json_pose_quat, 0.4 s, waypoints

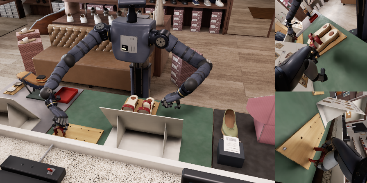R 740 -191 59, 54 4 -84, -7 100 0, 32, tips 15 13 124, 16 78 125, 7 44 66, -10 40 58, -21 40 53. L 385 374 98, 0 0 -100, -8 100 0, 27, tips 17 -18 106, 16 -77 107, 6 -43 74, -10 -40 66, -21 -39 59. Camera 1548 598 988, -78 -30 -55, -34 94 -1
{"right": {"position": [0.740, -0.191, 0.059], "rotation": [0.282, -0.034, 0.959, 0.010], "gripper": 0.032, "thumb": [0.015, 0.013, 0.124], "index": [0.016, 0.078, 0.125], "middle": [0.007, 0.044, 0.066], "ring": [-0.010, 0.040, 0.058], "little": [-0.021, 0.040, 0.053]}, "left": {"position": [0.385, 0.374, 0.098], "rotation": [0.001, -0.039, 0.999, 0.001], "gripper": 0.027, "thumb": [0.017, -0.018, 0.106], "index": [0.016, -0.077, 0.107], "middle": [0.006, -0.043, 0.074], "ring": [-0.010, -0.040, 0.066], "little": [-0.021, -0.039, 0.059]}}

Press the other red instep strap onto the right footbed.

{"right": {"position": [0.734, -0.187, 0.136], "gripper": 0.018, "thumb": [0.018, 0.049, 0.115], "index": [0.019, 0.043, 0.114], "middle": [0.007, 0.044, 0.063], "ring": [-0.010, 0.041, 0.057], "little": [-0.021, 0.041, 0.051]}, "left": {"position": [0.385, 0.374, 0.099], "index": [0.016, -0.076, 0.108], "middle": [0.006, -0.044, 0.074]}}
